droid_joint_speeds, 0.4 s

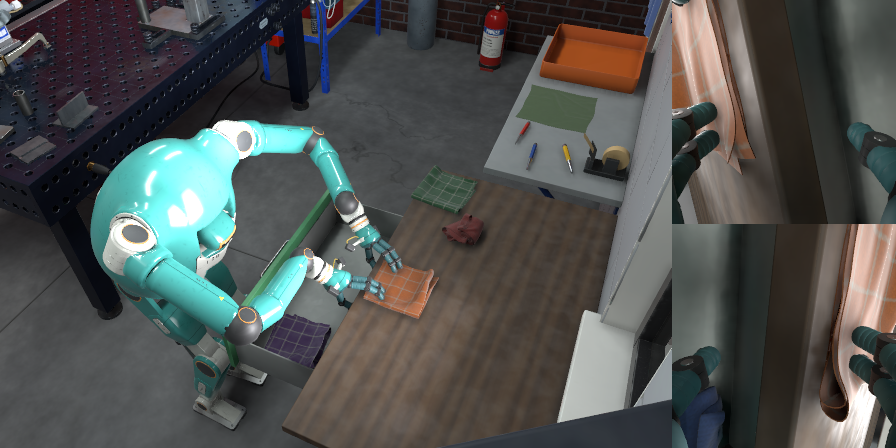R joints 90 25 -84 98 14 -76 92, 558 83 749, 75 19 -63, 61 15 77, 98, tips 0 -57 146, 12 57 146, -12 57 146. L joints 41 64 -34 114 32 -40 37, 567 217 750, 70 -34 -63, -57 26 -78, 97, tips 0 57 146, 12 -57 146, -12 -57 146. Torso joints 396. Base. Camera 958 -872 2078, -32 64 -70, 91 42 -4

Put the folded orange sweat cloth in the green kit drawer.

[-0.02, -0.01, -0.03, 0.13, -0.04, -0.12, 0.06, 0.35, 0.000, 0.000, 0.000, 0.000, -0.002, 0.000, 0.000, -0.003, 0.001, -0.13, 0.03, 0.06, 0.14, -0.10, -0.03, 0.07, 0.35, 0.000, 0.000, 0.000, 0.000, 0.000, 0.000, 0.000, 0.003, 0.000, 0.000, 0.000, 0.000, 0.000]
